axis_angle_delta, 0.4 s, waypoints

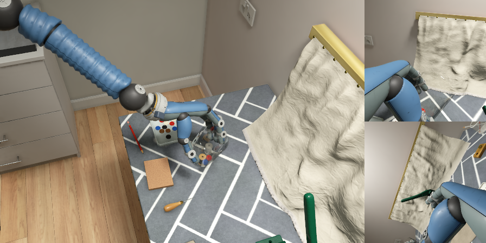R 629 -218 313, 37 93 8, 89 -33 -32, 154, tips 26 -17 196, 37 167 199, 7 168 200, -22 168 194. L 860 297 155, 29 -52 -80, -90 -43 -5, 90, tips 27 -11 198, 37 -125 199, 7 -129 199, -22 -125 193. Camera 558 -307 1094, 21 60 -77, 95 -30 2

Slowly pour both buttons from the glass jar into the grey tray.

right position: 0.0 0.0 0.0; rotation: -0.87 0.12 -0.47 0.1
left position: -1.6 11.6 0.0; rotation: 0.87 0.19 -0.46 19.6; gripper: 7.5; thumb: 0.1 -3.2 -0.3; index: 0.0 1.8 -0.3; middle: 0.0 1.0 -0.2; ring: 0.0 0.4 0.0
